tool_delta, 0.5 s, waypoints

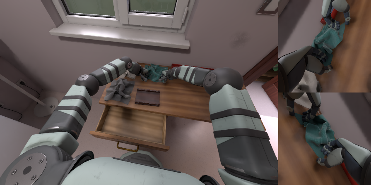R 180 600 526, -1 100 2, -13 -2 99, 21, tips 12 22 104, 18 56 105, 3 56 105, -11 57 102. L 38 599 545, 1 100 2, -58 2 -82, 22, tips 12 -23 105, 18 -57 105, 4 -57 105, -10 -57 102. Base. Head 10 55. Camera 1412, 0 82 57, 100 0 0

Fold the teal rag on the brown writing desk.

R500502503501500500479t502519494i499490497m500496498r500494500 L500497503500500500478t503478492i500513496m500508497r500507500 B500500500
